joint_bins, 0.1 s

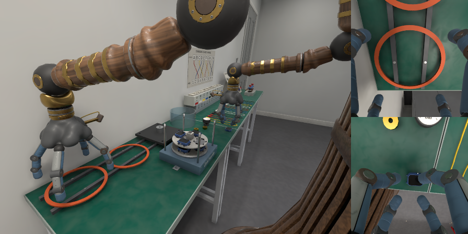R joints -30 -23 33 101 13 -81 126, 369 -356 870, 0 1 -100, -62 -78 0, 54, tips 0 -36 179, 37 0 179, 0 37 179, -36 -1 179. L joints 9 19 5 59 -2 -78 32, 653 368 869, 0 0 -100, -70 -71 0, 190, tips 0 104 179, 105 0 179, 0 -105 179, -104 0 179. Torso joints 707. Camera 155 545 1205, 51 -79 -34, -84 -55 1

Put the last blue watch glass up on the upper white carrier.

129 130 130 125 128 127 127 71 128 128 128 128 128 128 128 128 128 128 128 128 128 128 128 128 128 128 128 247 128 128 128 128 128 128 128 128 128 128 128 128 128
